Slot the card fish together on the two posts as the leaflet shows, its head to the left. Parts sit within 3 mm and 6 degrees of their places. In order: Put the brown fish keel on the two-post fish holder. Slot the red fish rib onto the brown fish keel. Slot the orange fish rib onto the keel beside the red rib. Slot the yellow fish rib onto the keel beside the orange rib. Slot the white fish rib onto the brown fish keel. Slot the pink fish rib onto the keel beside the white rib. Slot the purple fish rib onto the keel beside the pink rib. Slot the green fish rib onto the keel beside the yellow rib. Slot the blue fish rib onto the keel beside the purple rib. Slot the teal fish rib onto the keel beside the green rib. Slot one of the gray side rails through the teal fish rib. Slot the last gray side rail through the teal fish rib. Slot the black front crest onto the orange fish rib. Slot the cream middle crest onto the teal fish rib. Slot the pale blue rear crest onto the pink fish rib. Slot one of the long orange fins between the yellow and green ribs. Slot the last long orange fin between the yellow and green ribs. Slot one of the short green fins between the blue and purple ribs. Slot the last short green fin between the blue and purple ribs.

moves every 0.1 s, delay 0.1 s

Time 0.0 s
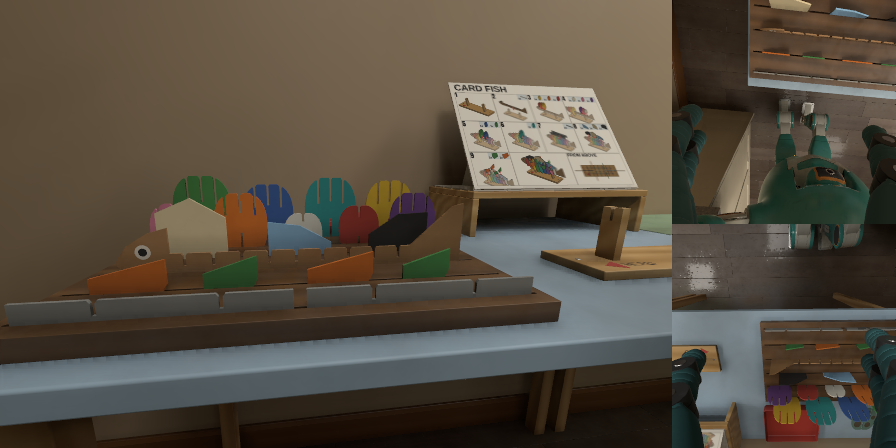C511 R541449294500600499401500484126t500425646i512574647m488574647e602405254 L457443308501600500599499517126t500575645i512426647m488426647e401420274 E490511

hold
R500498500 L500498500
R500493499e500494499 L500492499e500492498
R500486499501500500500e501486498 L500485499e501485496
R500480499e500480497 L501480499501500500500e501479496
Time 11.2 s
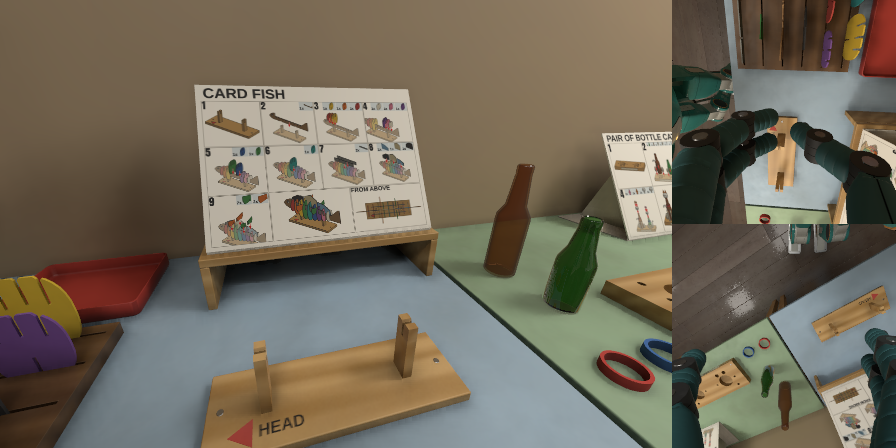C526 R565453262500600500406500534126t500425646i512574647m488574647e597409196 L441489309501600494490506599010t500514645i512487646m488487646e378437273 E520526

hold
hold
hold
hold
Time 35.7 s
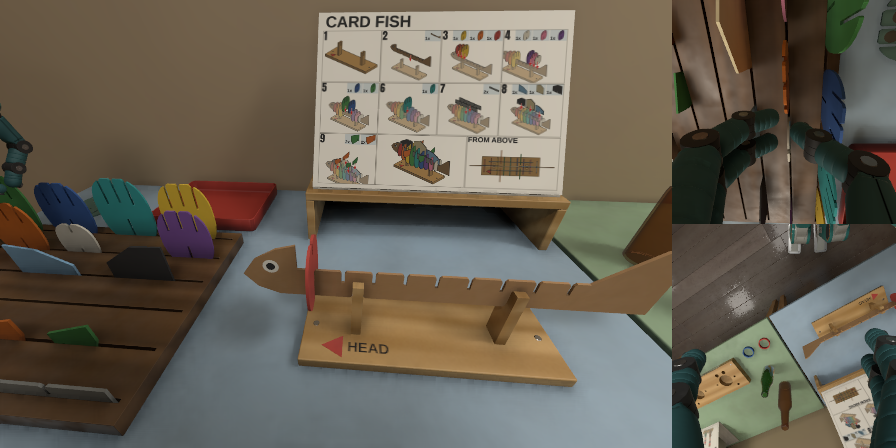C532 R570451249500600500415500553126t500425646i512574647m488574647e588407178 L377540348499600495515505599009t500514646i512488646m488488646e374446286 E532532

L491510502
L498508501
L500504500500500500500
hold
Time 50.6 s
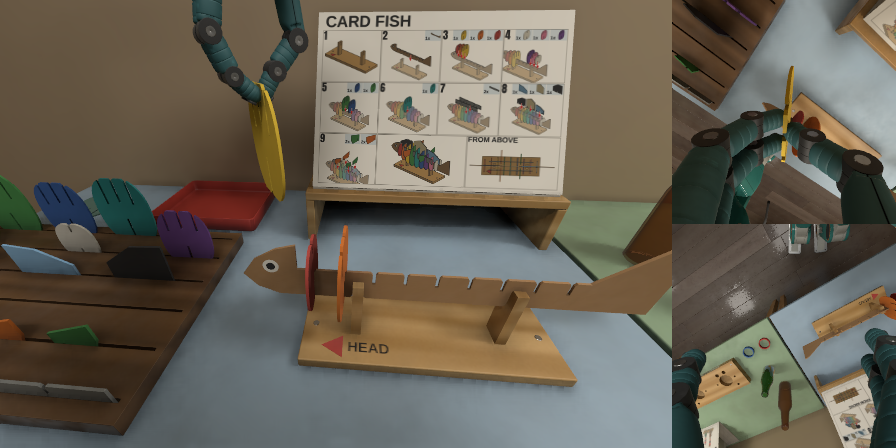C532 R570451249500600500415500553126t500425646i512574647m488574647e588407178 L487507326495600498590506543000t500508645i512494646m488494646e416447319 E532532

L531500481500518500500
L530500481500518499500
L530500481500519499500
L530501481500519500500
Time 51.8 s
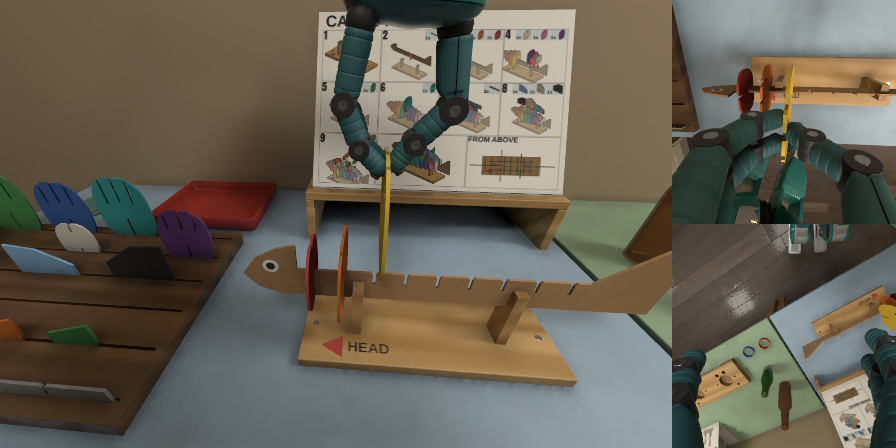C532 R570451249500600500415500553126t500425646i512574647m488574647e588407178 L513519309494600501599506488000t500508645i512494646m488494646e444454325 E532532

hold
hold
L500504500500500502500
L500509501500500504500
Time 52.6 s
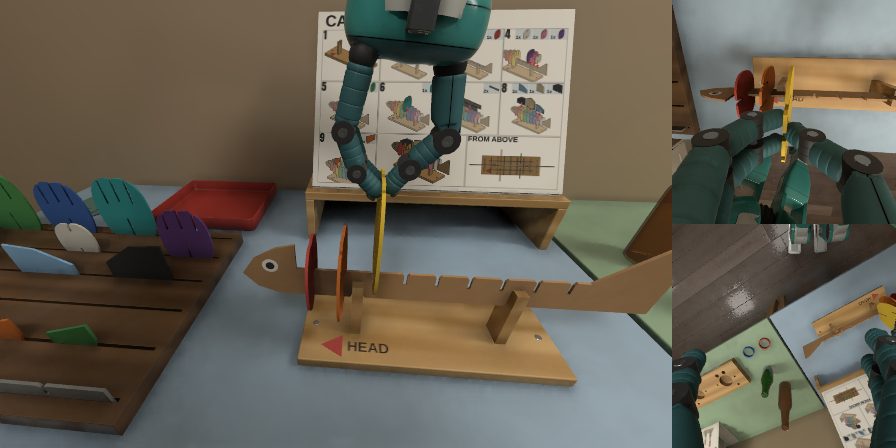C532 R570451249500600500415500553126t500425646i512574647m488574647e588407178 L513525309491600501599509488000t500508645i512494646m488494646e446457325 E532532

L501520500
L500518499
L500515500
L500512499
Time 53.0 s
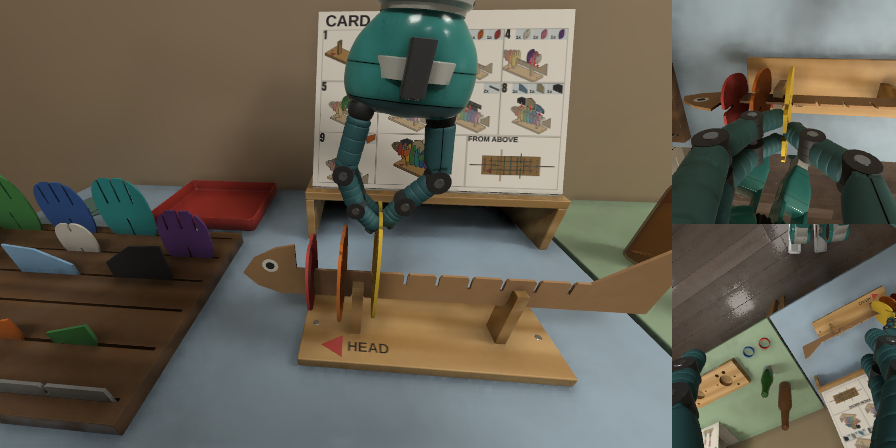C532 R570451249500600500415500553126t500425646i512574647m488574647e588407178 L513533309491600501599509488000t500508645i512494646m488494646e447461325 E532532

L500510500
L500508500
L500505500
hold
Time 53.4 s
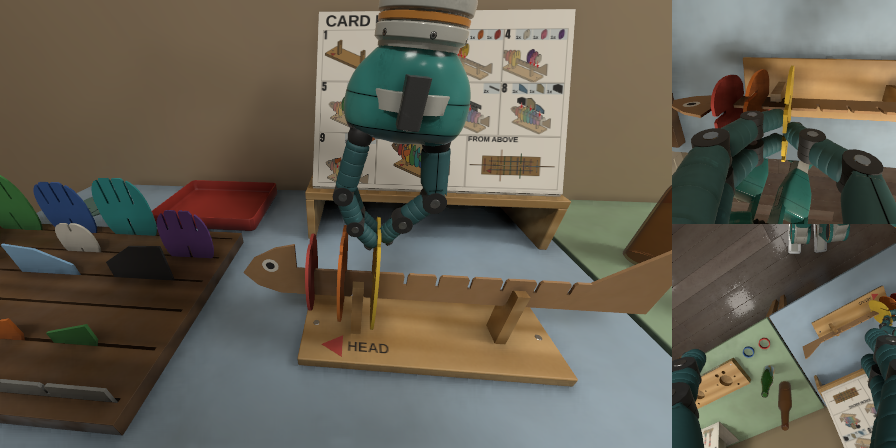C532 R570451249500600500415500553126t500425646i512574647m488574647e588407178 L513537309491600501599509488000t500508645i512494646m488494647e447464326 E532532

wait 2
Lt500493497i500505498m500506498
Lt500499500i500501500m500501500
Lt500502500i500499500m500499500
Lt500503500i500497500m500497500
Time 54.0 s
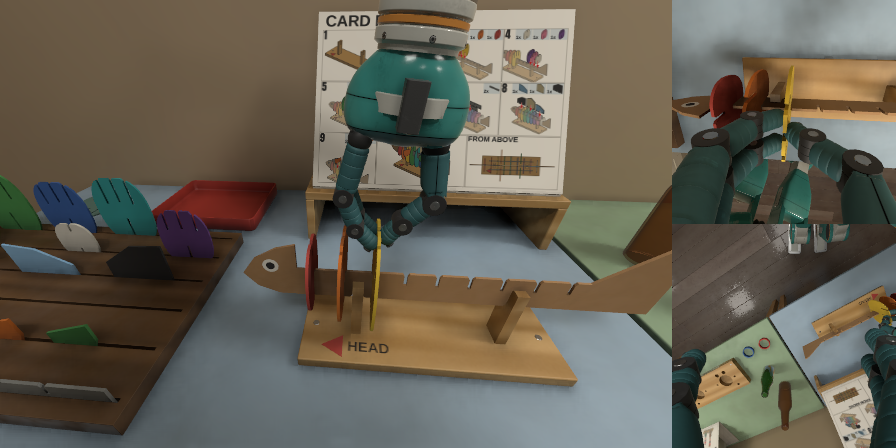C532 R570451249500600500415500553126t500425646i512574647m488574647e588407178 L513537309491600501599509488000t500510645i512493647m488493647e447464326 E532532

Lt500503499i500496499m500496499
Lt500503500
Lt500501500i500496500m500496500
Lt500501500
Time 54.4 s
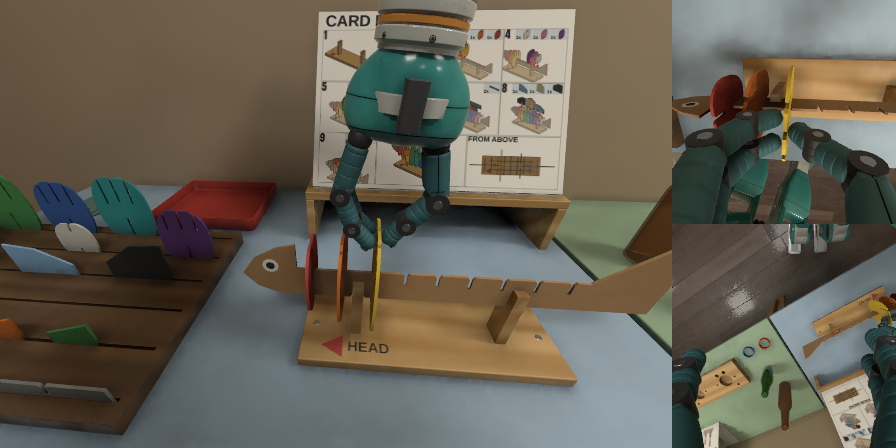C532 R570451249500600500415500553126t500425646i512574647m488574647e588407178 L513537309491600501599509488006t500513645i512490646m488490646e447464326 E532532

hold
L500499500t500501500
L500498500
L500496500
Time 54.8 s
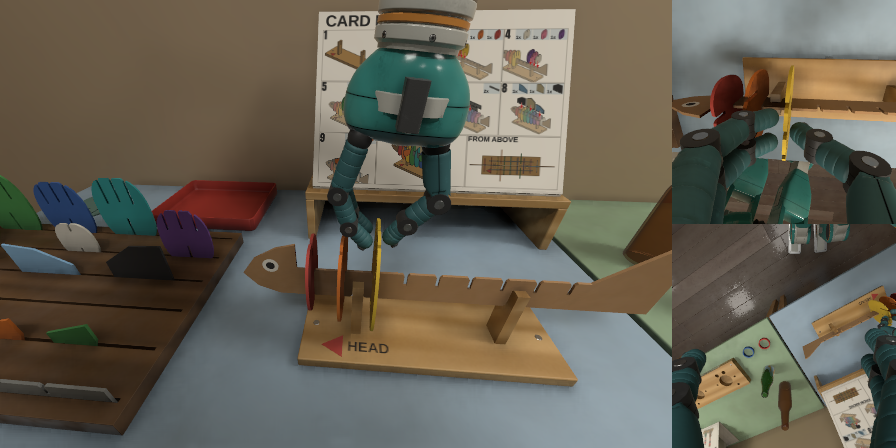C532 R570451249500600500415500553126t500425646i512574647m488574647e588407178 L513537309491600501599509488009t500514645i512488646m488488647e447464326 E532532

L500490500
L500481500
L490480504500496500500
L473487511501489499500
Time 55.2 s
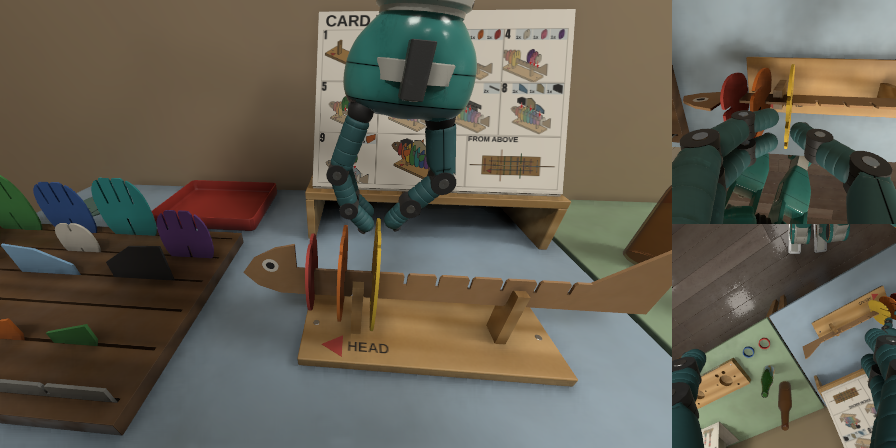C532 R570451249500600500415500553126t500425646i512574647m488574647e588407178 L512530310491600501599509491010t500514645i512488646m488488647e445460325 E532532

L460494517500484499500
L456496519500483498500e450491494
L455497519501482498500e449490490
L455497519500481499500e450492486
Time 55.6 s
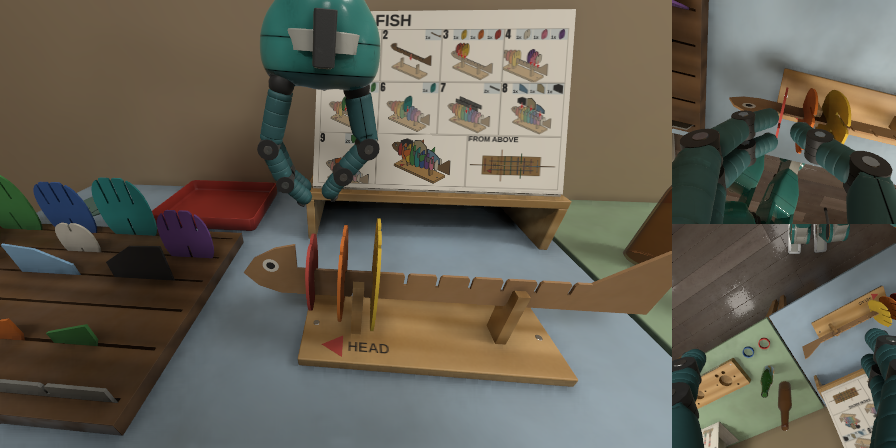C532 R570451249500600500415500553126t500425646i512574647m488574647e588407178 L493528318494600500598506517010t500514645i512488646m488488647e423456323 E532532

L454498518500481499500e452493483
L454499517501482498500e454492480
L453501516501482499500e456492478
L454500516501482499500
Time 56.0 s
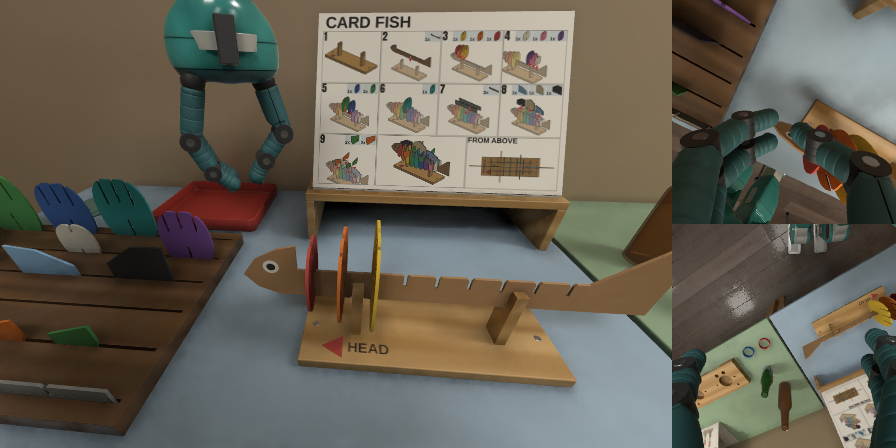C532 R570451249500600500415500553126t500425646i512574647m488574647e588407178 L473528326497600500590503544010t500514645i512488646m488488647e402453314 E532532

L454501515501482499500
L453502514501481498500
L453503514502481498500
L453503514502482499500
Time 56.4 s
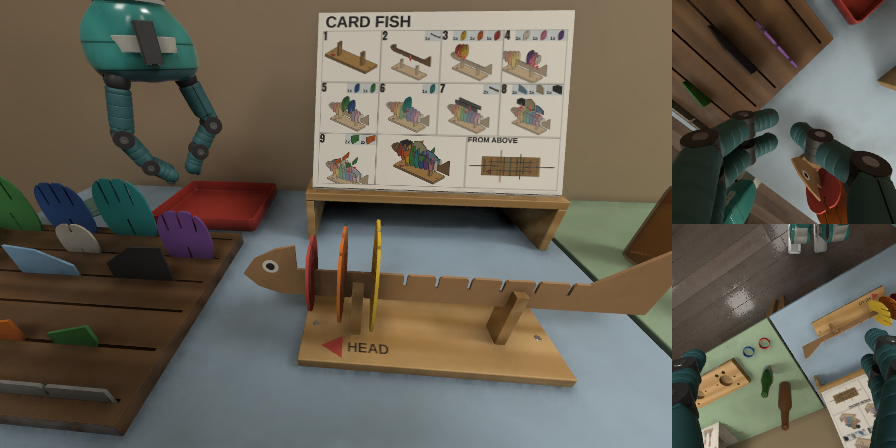C532 R570451249500600500415500553126t500425646i512574647m488574647e588407178 L452528333500600501574499567010t500514645i512488646m488488647e387449302 E532532

L453504513502482500500
L453504512502481499500
L453505512501481499500
L452505512501482499500
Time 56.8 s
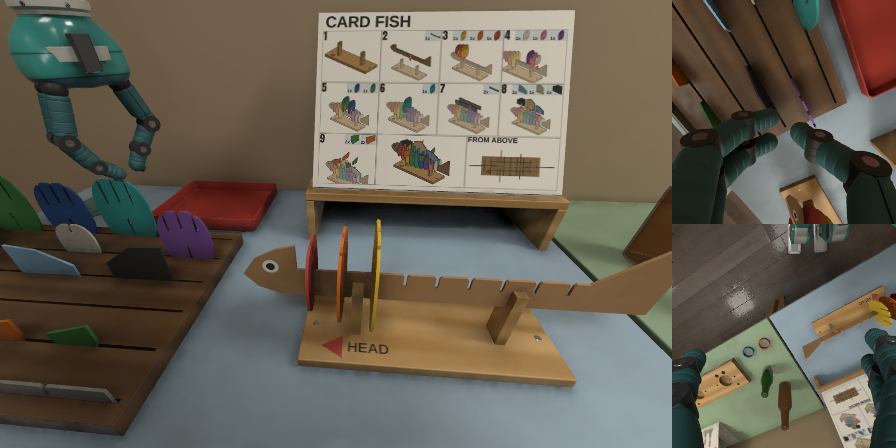C532 R570451249500600500415500553126t500425646i512574647m488574647e588407178 L433530338501600503555497584010t500514645i512488646m488488647e379446293 E532532

L452505512502482499500
L453505511502482499500
L453506511502482499500
L453509512502481499500
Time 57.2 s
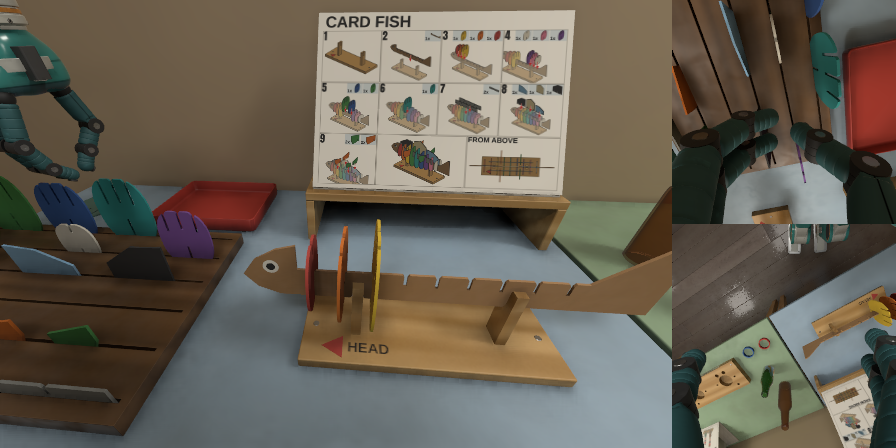C532 R570451249500600500415500553126t500425646i512574647m488574647e588407178 L409533344501600506526494596010t500514645i512488646m488488647e374442282 E532532

L460518510502484500500
L472531507502489500500
L485536503501494500500
L494533501
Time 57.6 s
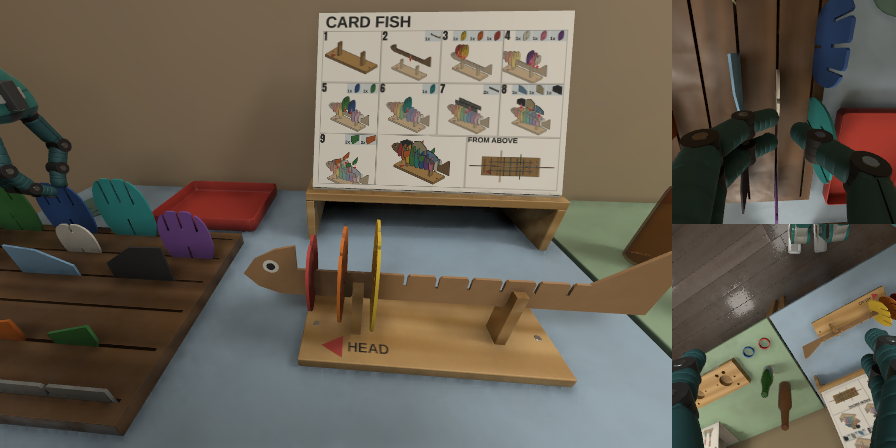C532 R570451249500600500415500553126t500425646i512574647m488574647e588407178 L396544347501600508508492599010t500514645i512487646m488488647e374444284 E532532

L499525500
L501517500
L500509500
L500503500
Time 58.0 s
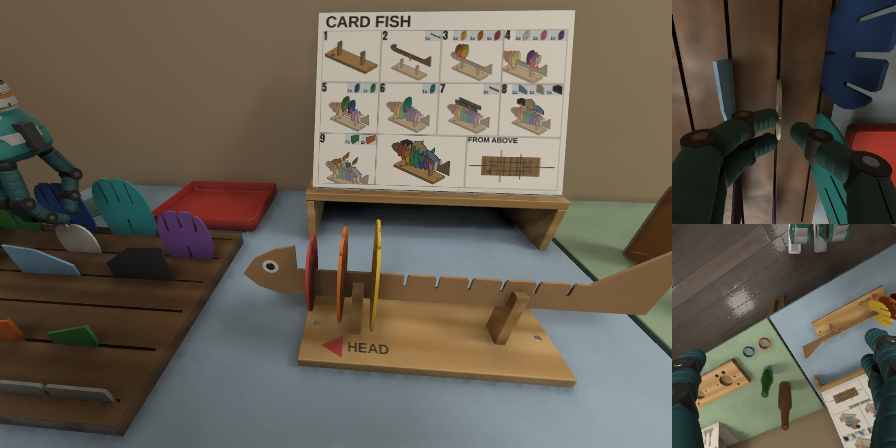C532 R570451249500600500415500553126t500425646i512574647m488574647e588407178 L396553347500600508508492599010t500514645i512487646m488487647e375447288 E532532

hold
hold
L500508499
L500514498
L500514498
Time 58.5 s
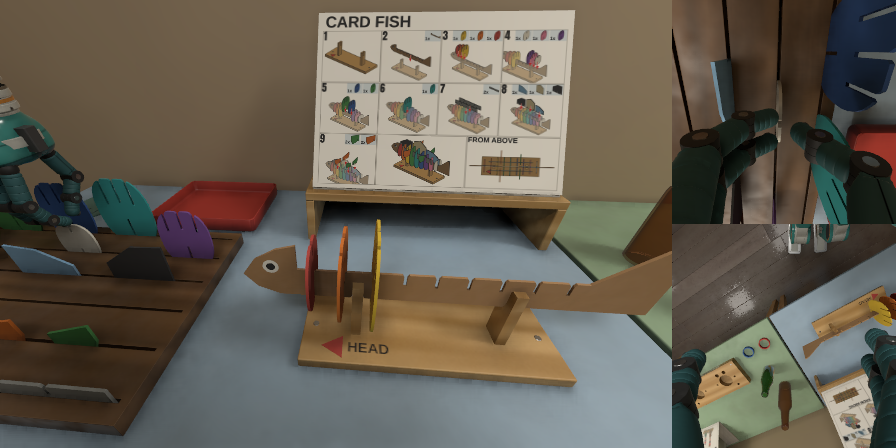C532 R570451249500600500415500553126t500425646i512574647m488574647e588407178 L396555347500600509508491599010t500514645i512487646m488487647e376448289 E532532

L500509499
L500505500
hold
hold
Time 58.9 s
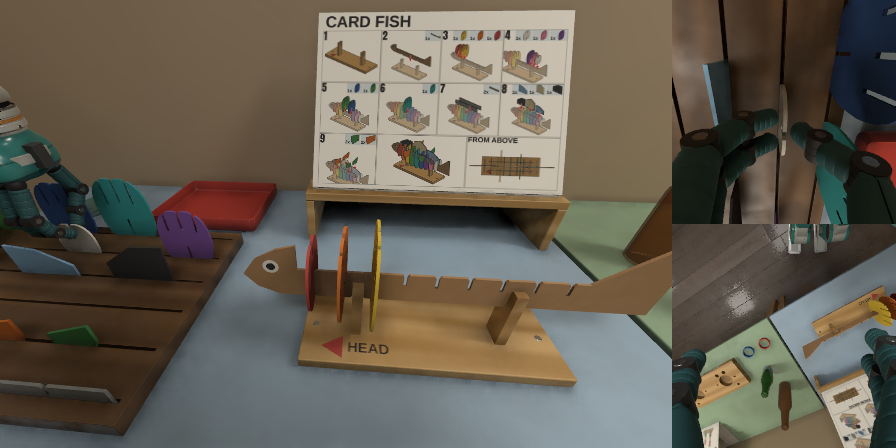C532 R570451249500600500415500553126t500425646i512574647m488574647e588407178 L396558346500600509508491599010t500514645i512487646m488487647e376449290 E532532

hold
Lt500496500i500504500m500505500
hold
Li500505500m500505500
Lt500496500i500505500m500505500
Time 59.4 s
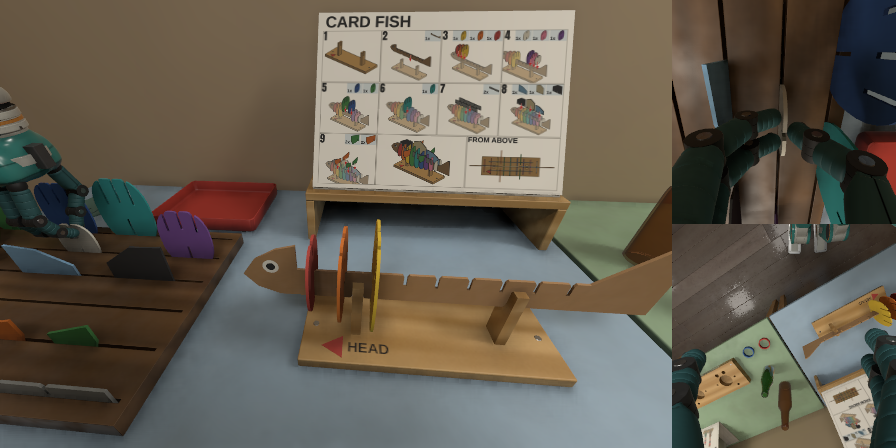C532 R570451249500600500415500553126t500425646i512574647m488574647e588407178 L396558346500600509508491599003t500511645i512490646m488491647e376449290 E532532

Lt500496500i500505500m500505500
Lt500498499i500502499m500502499
Lt500493496i500505497m500506496
Lt500487493i500509495m500510494
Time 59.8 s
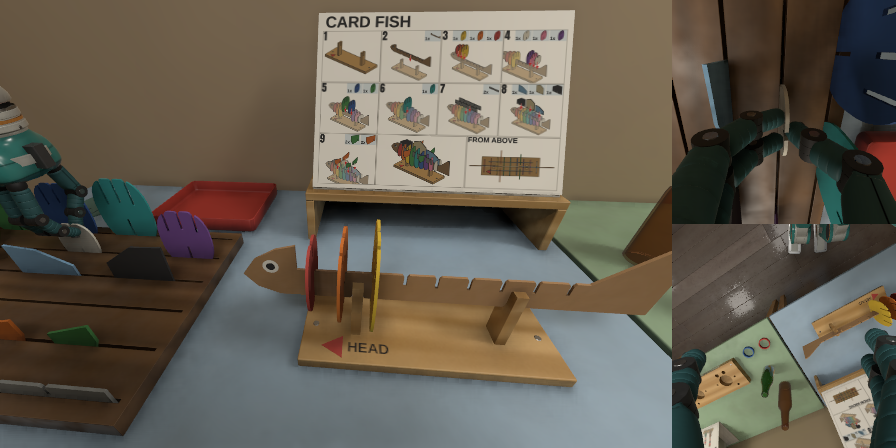C532 R570451249500600500415500553126t500425646i512574647m488574647e588407178 L396558346500600509508491599000t500510645i512493646m488493647e376449290 E532532

L501500500t500486493i500510495m500511495
hold
L500493500
L500482500
